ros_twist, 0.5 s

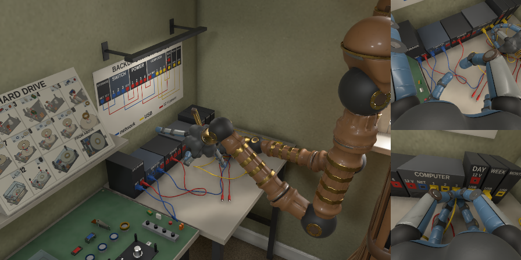R 793 -201 58, 98 -4 -18, -14 -78 -61, 1, tips 0 -9 177, 11 0 178, -1 11 178, -10 -1 178. L 665 144 222, 65 -36 -66, 8 -84 53, 30, tips 0 25 163, 146 0 158, 0 -25 162, -146 0 157. Base. Camera -11 1209 1011, 45 -74 -49, -85 -52 0

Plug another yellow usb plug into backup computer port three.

right_twist: {linear: {x: -0.002, y: 0.000, z: 0.000}, angular: {x: 0.00, y: 0.00, z: 0.00}}
right_gripper: {position: 0.028}
right_thumb: {thumb_x: 0.000, thumb_y: -0.054, thumb_z: 0.020}
right_index: {index_x: 0.067, index_y: 0.001, index_z: 0.030}
right_middle: {middle_x: 0.000, middle_y: 0.068, middle_z: 0.030}
right_ring: {ring_x: -0.074, ring_y: 0.002, ring_z: 0.030}
left_twist: {linear: {x: 0.000, y: 0.000, z: 0.000}, angular: {x: 0.00, y: 0.00, z: 0.00}}
left_gripper: {position: 0.030}
left_thumb: {thumb_x: 0.000, thumb_y: 0.000, thumb_z: 0.000}
left_index: {index_x: 0.000, index_y: 0.000, index_z: 0.000}
left_middle: {middle_x: 0.000, middle_y: 0.000, middle_z: 0.000}
left_ring: {ring_x: 0.000, ring_y: 0.000, ring_z: 0.000}
cmd_vel: {linear: {x: 0.000, y: 0.000}, angular: {z: 0.000}}
